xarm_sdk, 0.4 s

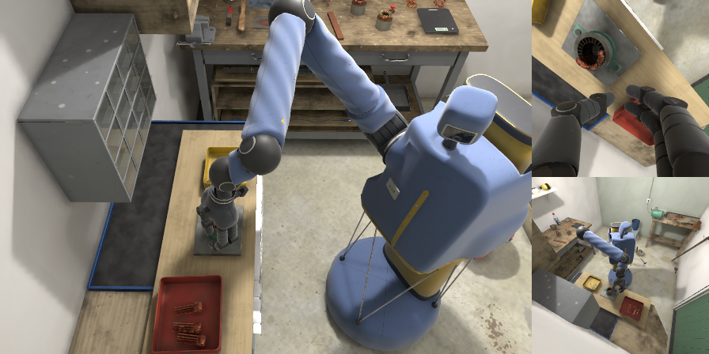R 772 -65 172, 19 -8 -98, -22 97 -12, 16, tips 0 -20 176, 15 18 178, -15 19 178. Camera 893 500 1143, -27 -55 -79, -90 44 0
arm.set_servo_cartesian([772.5, -65.0, 172.3, -172.8, 9.3, -166.1])
arm.set_gripper_position(87)
arm.move_thumb(0.0, -19.7, 176.1)
arm.move_index(15.2, 18.3, 177.7)
arm.move_middle(-15.2, 18.5, 178.2)

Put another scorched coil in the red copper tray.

arm.set_servo_cartesian([734.2, -125.5, 162.4, -179.6, 0.0, -175.8])
arm.set_gripper_position(90)
arm.move_thumb(0.0, -20.6, 176.1)
arm.move_index(15.2, 18.4, 177.6)
arm.move_middle(-15.2, 18.6, 178.1)
